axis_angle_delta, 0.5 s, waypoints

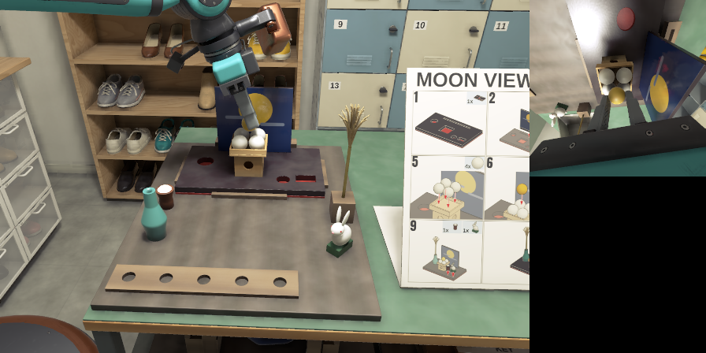R 460 455 136, 30 16 -94, -48 88 0, 28. Camera 729 -166 433, -31 79 -53, 93 36 0

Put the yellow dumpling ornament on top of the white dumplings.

position: -0.1 -0.1 -0.9; gripper: 2.2
